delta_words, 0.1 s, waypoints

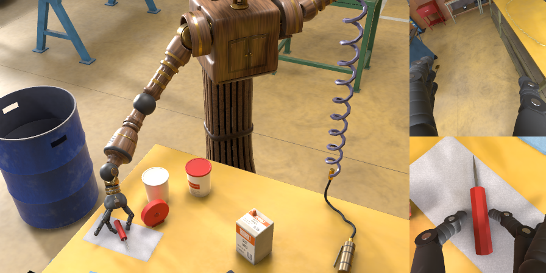R -404 1467 1245, 17 79 -59, -91 -10 -40, 33, tips 0 -26 145, 23 103 129, 0 24 146, -23 98 133. L 845 780 1774, 78 50 -38, -57 33 -75, 126, tips 0 76 145, 23 -74 147, 0 -74 147, -23 -74 147. Camera 1493, -3 63 78, 100 4 0

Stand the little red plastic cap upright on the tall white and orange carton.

R left 5 up 25 away 17 tipnear 4 cw 1 tipright 3 open 2t500499500i500500500m500501500r500505495 L right 0 tipaway 0
